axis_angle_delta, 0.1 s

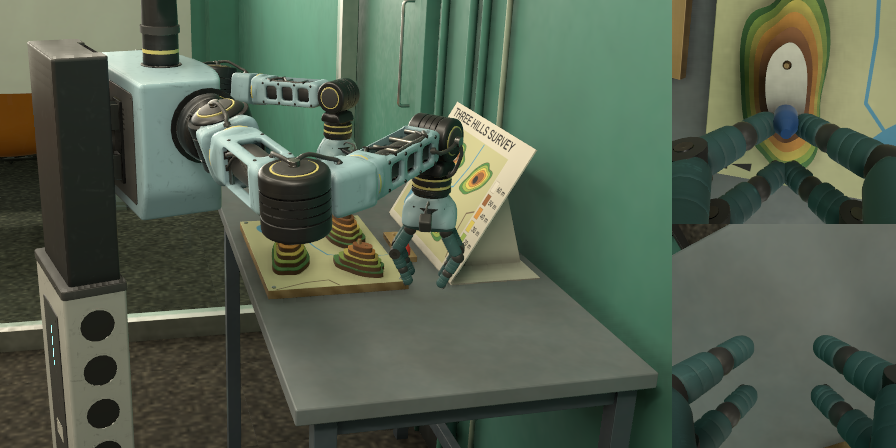R 336 -404 966, 0 0 -100, -78 63 0, 36, tips 19 -26 131, 19 26 131, -19 26 131, -19 -26 131. L 468 127 915, 0 0 -100, -100 5 0, 8, tips 18 13 129, 19 -11 130, -19 -4 130, -19 5 130. Base. Camera -436 -1490 1521, 46 82 -34, 88 -48 3

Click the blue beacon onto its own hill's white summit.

right position: 0.1 0.0 0.0; rotation: -0.60 0.80 0.00 0.1; gripper: 3.7; thumb: 0.0 0.0 0.0; index: 0.0 0.1 0.0; middle: 0.0 0.0 0.0; ring: 0.0 -0.1 0.0
left position: 0.0 0.0 -1.1; rotation: 0.76 0.64 -0.16 0.4; gripper: 0.0; thumb: 0.0 -2.4 -1.3; index: 0.1 3.7 -2.7; middle: 0.0 3.5 -2.8; ring: 0.0 -3.5 -2.8
base: 0.0 0.0 0.0
